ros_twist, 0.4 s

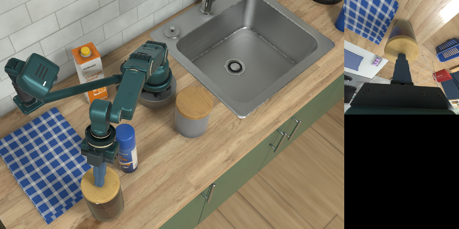R 231 -373 193, 18 -28 -94, 85 53 0, 0. Camera 618 -507 1133, -38 37 -85, 65 76 3

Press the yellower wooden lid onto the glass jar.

twist: {linear: {x: 0.000, y: 0.000, z: 0.054}, angular: {x: -0.10, y: -0.06, z: 0.00}}
gripper: {position: 0.000}
